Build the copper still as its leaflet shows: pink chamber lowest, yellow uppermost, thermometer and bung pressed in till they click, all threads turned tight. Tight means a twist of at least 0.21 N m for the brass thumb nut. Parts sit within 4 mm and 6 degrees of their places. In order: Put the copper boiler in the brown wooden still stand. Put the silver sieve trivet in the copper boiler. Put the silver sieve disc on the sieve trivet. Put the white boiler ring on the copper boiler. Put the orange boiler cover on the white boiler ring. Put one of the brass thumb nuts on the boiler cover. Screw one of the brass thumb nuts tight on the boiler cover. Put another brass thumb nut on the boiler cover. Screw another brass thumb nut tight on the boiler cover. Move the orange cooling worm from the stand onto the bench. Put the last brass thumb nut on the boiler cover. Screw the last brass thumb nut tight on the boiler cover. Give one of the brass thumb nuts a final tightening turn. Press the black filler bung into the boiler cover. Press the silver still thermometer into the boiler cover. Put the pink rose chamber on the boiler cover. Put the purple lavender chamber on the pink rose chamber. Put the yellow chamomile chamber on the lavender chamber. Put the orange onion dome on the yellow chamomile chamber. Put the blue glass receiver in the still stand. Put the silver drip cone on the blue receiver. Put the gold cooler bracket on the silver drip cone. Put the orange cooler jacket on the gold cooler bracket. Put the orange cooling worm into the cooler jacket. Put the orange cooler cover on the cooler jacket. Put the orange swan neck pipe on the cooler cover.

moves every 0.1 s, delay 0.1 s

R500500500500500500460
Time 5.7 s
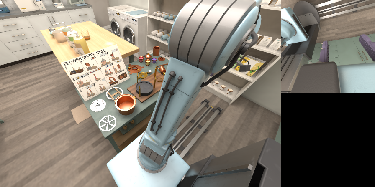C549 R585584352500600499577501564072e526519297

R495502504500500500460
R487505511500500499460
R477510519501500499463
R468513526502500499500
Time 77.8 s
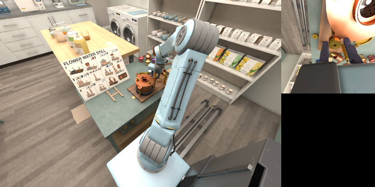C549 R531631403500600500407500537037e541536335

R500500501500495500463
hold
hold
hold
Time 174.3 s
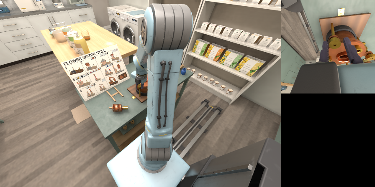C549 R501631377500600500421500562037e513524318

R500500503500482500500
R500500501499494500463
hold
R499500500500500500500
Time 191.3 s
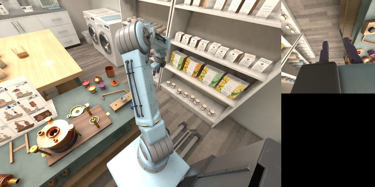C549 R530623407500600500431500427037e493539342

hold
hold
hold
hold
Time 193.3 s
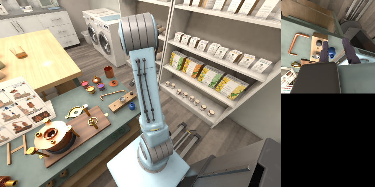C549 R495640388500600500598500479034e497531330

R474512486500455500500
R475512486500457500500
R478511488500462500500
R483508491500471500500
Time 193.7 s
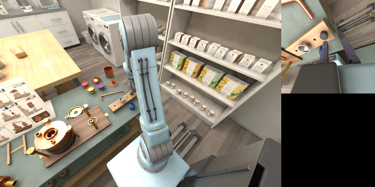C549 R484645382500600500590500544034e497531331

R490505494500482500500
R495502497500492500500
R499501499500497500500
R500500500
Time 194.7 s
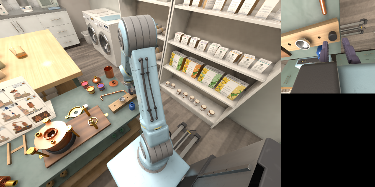C549 R480647380500600500576500565034e497532331

R499517501
R501513502
R501507502
hold
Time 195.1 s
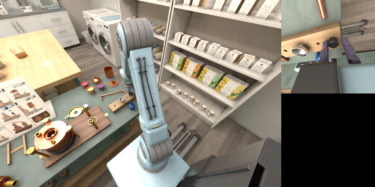C549 R480653380500600500577500564034e495535336

R500500500
R500500500500500500466
hold
hold
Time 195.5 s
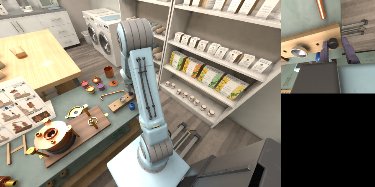C549 R480654380500600500577500564030e495535336

hold
hold
hold
hold
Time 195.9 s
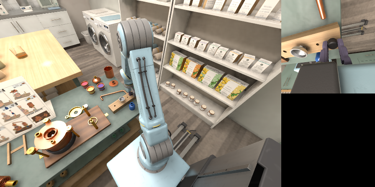C549 R480654380500600500577500564022e495535336

hold
R500491500
R498482498
R491476492
R481475484
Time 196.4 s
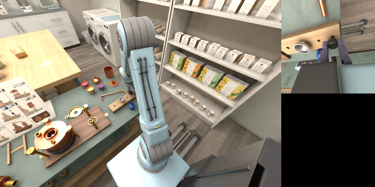C549 R479649380500600501577500564022e495533333

R471478475
R463484470
R460489467
R460490466
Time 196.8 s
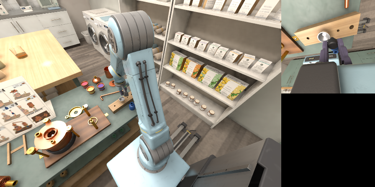C549 R466640368500600501577499564022e493528322

R460490467
R459491466499500501500
R458491466
R459491466
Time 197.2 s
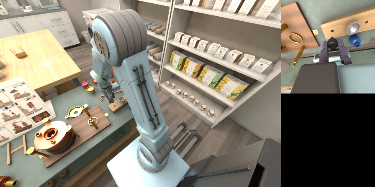C549 R448636354500600500577500564022e488526313

R460491467
R460491466
R460491466
R459490466
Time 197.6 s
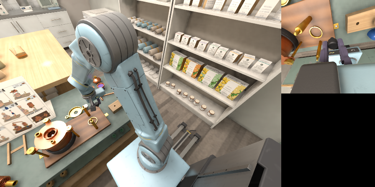C549 R430632339500600500577500564022e482526307

R459491467
R460491467499500500500
R459491466
R460491466
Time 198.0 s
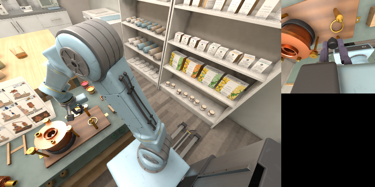C549 R412627324500600500577500564022e475528302

R460491467
R459490467
R460491467
R460492467
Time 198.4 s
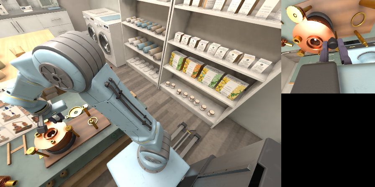C549 R394623309500600500577500564022e465531297

R462493468
R465496471
R474501478
R484504487
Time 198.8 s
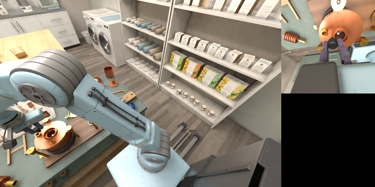C549 R379621297500600500577500564022e454538292

R493503495
hold
R500500500
hold
hold
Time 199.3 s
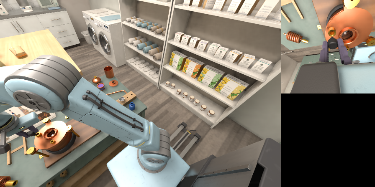C549 R375622294500600500577500564022e451540291

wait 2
R498504503500500499500
R497508505
R497509505
R499507502
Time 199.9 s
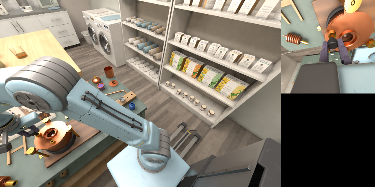C549 R374624295501600500577499564022e450542292

R500507501
R500507500
R500509499
R500510499
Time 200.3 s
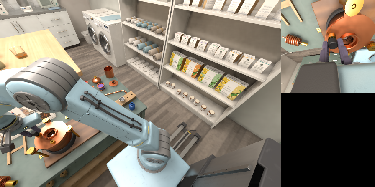C549 R374626296501600500577499564022e448543292

R500511499
R500512499
R500511499
hold
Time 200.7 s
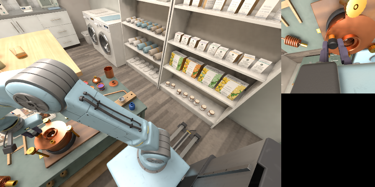C549 R374628296501600501577499564022e448543292

hold
R500503500
R500499499
R500498499
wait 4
R500498499500500500513
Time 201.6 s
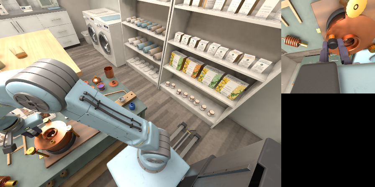C549 R374628296501600500577499564022e448543292

hold
hold
hold
R500497500
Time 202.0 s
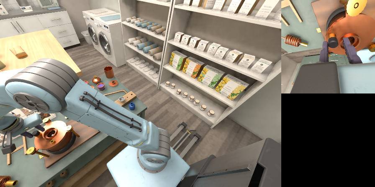C549 R374627295501600500577499564035e448543292

R499490500
R499487502500500500507
R502489506
R508494517500501500500
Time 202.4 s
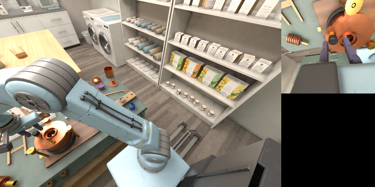C549 R374624296501600500577499564037e449542292

R514501531500502500500
R518506542500503500500
R521509547500504500500
R521511547500504500500
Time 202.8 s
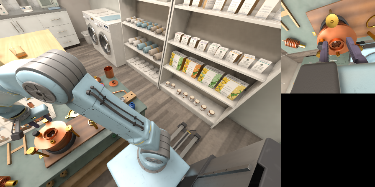C549 R378623305501600500578499563042e453540297

R521512547500503500500
R521513546500503500500
R521515547500504500500
R520519545500504500500
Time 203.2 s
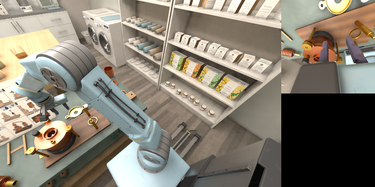C549 R389629329501600500582500558042e457539306

R519523543501503500500
R518528538500503500500
R514533531500503500500
R509532521500503500500
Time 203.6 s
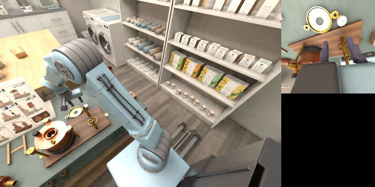C549 R397639347500600499585500553042e457542316

R504525510
R502515503501501500500
hold
hold
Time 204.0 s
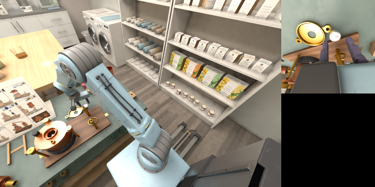C549 R400650353500600500586500551042e454547321

hold
hold
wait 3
R499500501504505501500
R499500502508510502500
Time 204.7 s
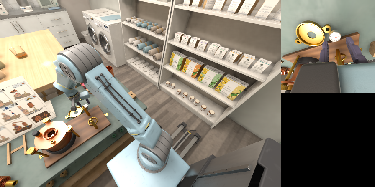C549 R400650353501600500586500551042e454547321

R499500502510512503500
R499501503511514503500
R499501503513516504500
R499501502515516506500
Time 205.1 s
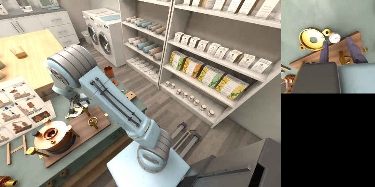C549 R399650354498599514594497534042e452545313

R499507502512513506500
R500513501508509504500
R501515502504505502500
R503513500
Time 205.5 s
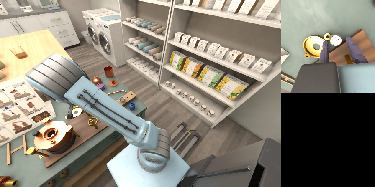C549 R399653355495595532599500515042e446547302

R502508500
R501503500500500499460
R500500500500500499460
R500500500500500500460
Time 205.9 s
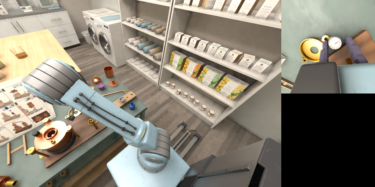C549 R400657355495594533599500513042e444549301

R500500500500500500465
hold
hold
hold
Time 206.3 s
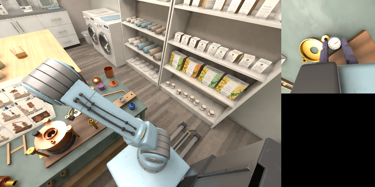C549 R400657355496594533599500513030e444549301

hold
R500491500
R500481499500499500500
R500468495498496499500
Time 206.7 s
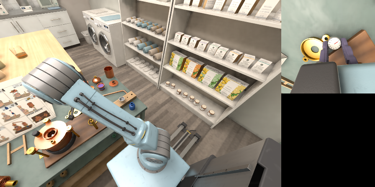C549 R400654355496594533599500514030e445548301

R499459488495493497500
R499456478494491496500
R499461467494490496500
R498468459494490496500
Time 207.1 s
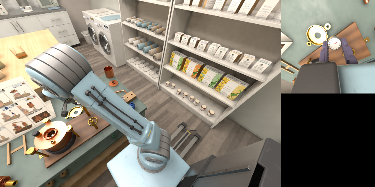C549 R399637348496596526597497524030e455539300

R497473454494490496500
R497479450494490497500
R498484449494490497500
R497487448494489497500
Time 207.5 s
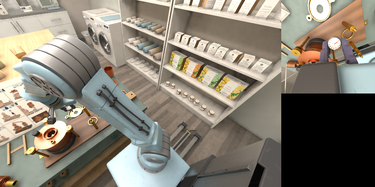C549 R398626327498598517592495539030e463532294

R497489447493489498500
R497490447493490498500
R497490447494490498500
R497492449494491498500
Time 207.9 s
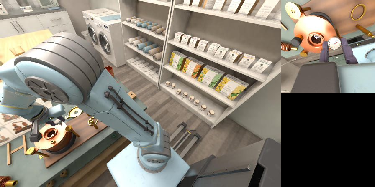C549 R397621304499600508584497554030e467529288

R498495455494492499500
R498499466496493499500
R499502479497495499500
R500502490
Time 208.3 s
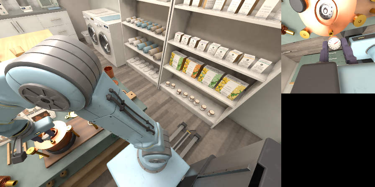C549 R396619287501600501577499563030e468529284

hold
R500500500
hold
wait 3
R500500500503500503500
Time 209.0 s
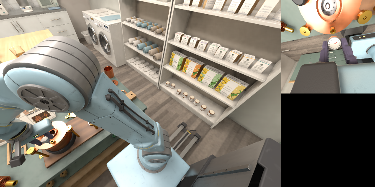C549 R396620285501600500577500564030e468529284

R500500500506500505500
R501500500509500508500
R501501500511500510500
R501500498512500510500
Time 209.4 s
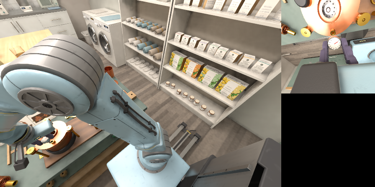C549 R396620285492599510577500564030e470528281

R500499499511500509500
R500499500509500507500
R500500500506500505500
R500500499
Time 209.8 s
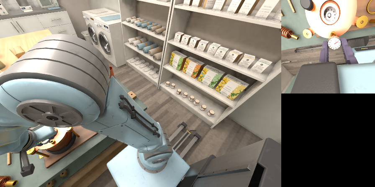C549 R396620285480595525577500564030e475526276

hold
hold
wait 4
R498503503499500501500
R496507506
